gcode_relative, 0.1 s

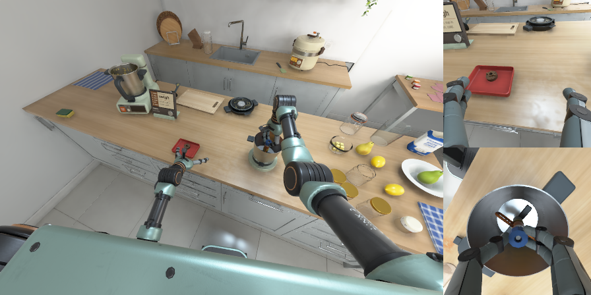R 656 -164 172, 0 0 -100, 88 48 0, 20, tips 0 -19 145, 12 17 145, -12 19 146. L 562 233 106, 85 -7 -53, -14 -99 -10, 126, tips 0 84 140, 12 -83 141, -12 -83 141. Base. Head 8 52. Camera 128 12 764, 61 9 -79, 14 -99 0

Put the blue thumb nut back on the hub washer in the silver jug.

T1 G91 G1 X-0.2 Y0.4 Z0.9 A-0.1 B0.5 C-11.9 S5.2
